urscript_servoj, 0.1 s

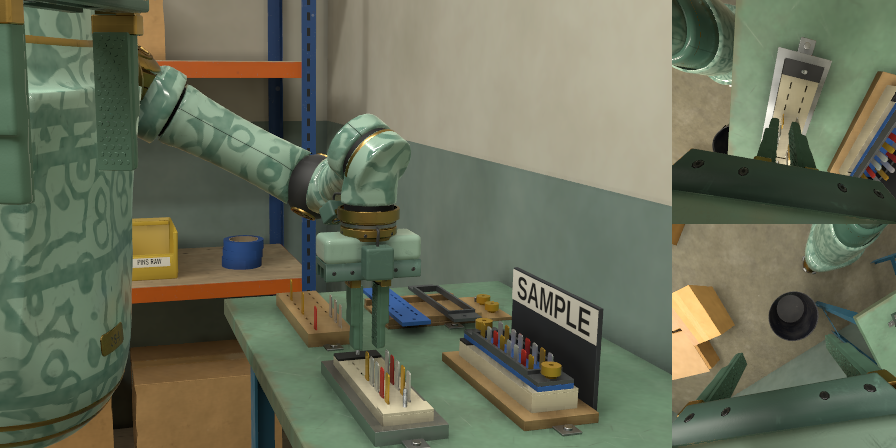R joints 19 136 -15 106 162 -94 29, 341 -483 337, 0 0 -100, 0 100 0, 110. L joints 65 21 -66 105 114 -137 59, 433 65 76, 0 0 -100, 92 40 0, 16. Torso joints 322. Base. Camera 528 -878 384, -14 97 -18, 99 14 1
servoj([0.3243, 2.3717, -0.2684, 1.8533, 2.8273, -1.6451, 0.5057]) # right
rq_move(0) # right
servoj([1.1413, 0.3594, -1.1502, 1.8350, 1.9945, -2.3878, 1.0254]) # left
rq_move(219) # left
set_torso([0.322])
set_base([0.000, 0.000, 0.0000])

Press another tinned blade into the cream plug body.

servoj([0.3267, 2.3750, -0.2675, 1.8525, 2.8321, -1.6485, 0.5059]) # right
servoj([1.1515, 0.4539, -1.1335, 1.9298, 2.0659, -2.4071, 1.0504]) # left
set_torso([0.321])
set_base([0.000, 0.000, 0.0001])
